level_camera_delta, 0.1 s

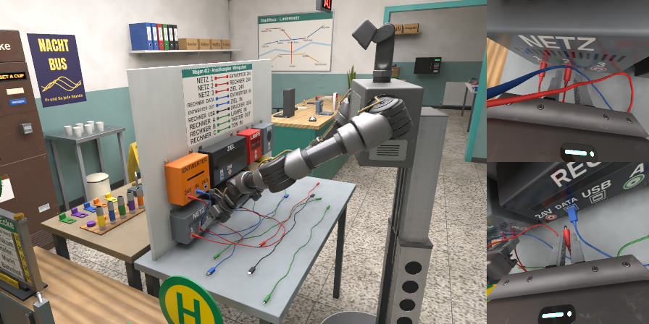R -38 680 1393, -65 76 7, 46 31 83, 11. L -176 701 1236, -65 76 7, 47 33 82, 24. Base. Camera 1622, -1 32 95, 100 3 0

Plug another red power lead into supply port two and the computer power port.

R487508490500500500489 L528483488501499501500 B500500500
